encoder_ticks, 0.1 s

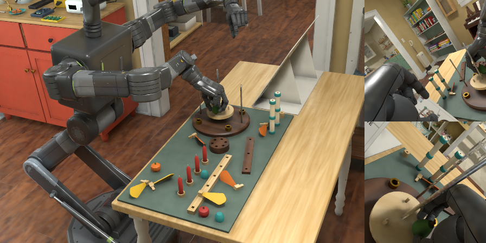R joints 104 1 -101 103 53 -80 98, 449 128 92, 6 2 -100, 98 19 7, 23, tips 15 26 124, 24 64 125, 6 65 125, -10 43 56, -22 41 51. L joints 118 98 -95 89 148 -73 -60, 402 452 260, 25 -46 -85, -55 66 -51, 15, tips 15 -26 124, 16 -68 125, 6 -44 74, -10 -40 66, -21 -39 60. Torso joints 211. Base. Camera 1084 -1247 955, -42 74 -52, 89 45 -8
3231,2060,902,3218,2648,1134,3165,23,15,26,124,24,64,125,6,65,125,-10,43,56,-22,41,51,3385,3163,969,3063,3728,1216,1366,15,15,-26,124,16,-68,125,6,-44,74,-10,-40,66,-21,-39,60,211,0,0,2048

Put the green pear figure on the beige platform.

3222,2059,895,3216,2638,1138,3168,8,16,40,121,23,57,123,6,58,122,-10,43,56,-21,41,51,3385,3163,969,3063,3728,1216,1366,14,15,-26,124,15,-68,125,6,-44,74,-10,-40,66,-21,-39,59,211,0,0,2048
